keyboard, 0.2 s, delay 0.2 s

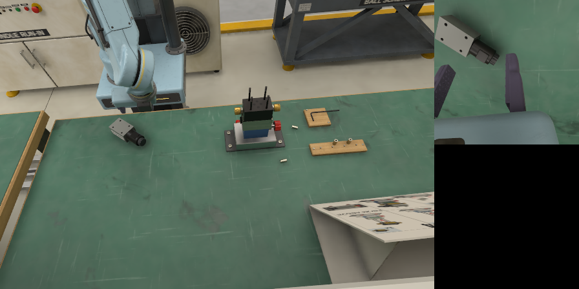R -222 525 489, -14 95 29, 98 10 16, 66. Base. Camera 654, -5 83 56, 100 5 0

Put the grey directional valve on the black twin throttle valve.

> a27 f22 w7 i8 q15 j3
